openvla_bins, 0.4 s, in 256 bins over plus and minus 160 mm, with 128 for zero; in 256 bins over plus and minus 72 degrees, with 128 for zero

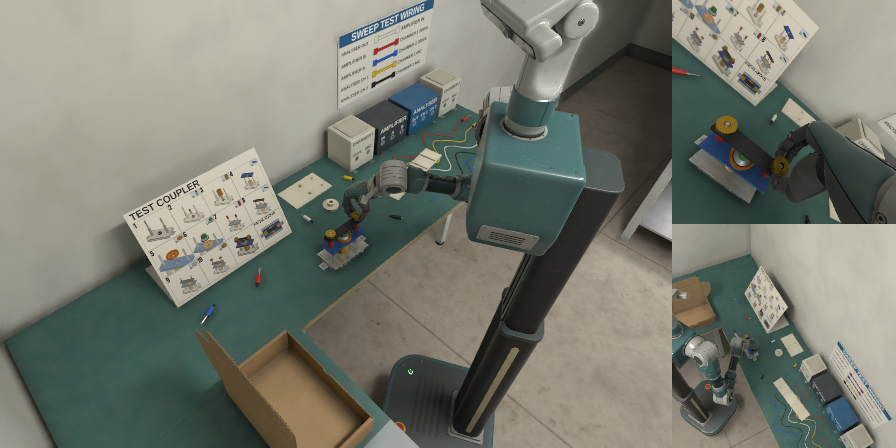R 60 -28 1379, -1 70 72, -75 -48 46, 20, tips 15 28 124, 24 63 125, 6 63 125, -10 43 56, -22 42 51. Base. Camera 1113, 0 -69 -72

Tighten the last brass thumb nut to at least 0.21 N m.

128 127 129 127 180 182 14 128 128 128 128 128 128 128 128 128 128 128 128 128 128 128 128 128 128
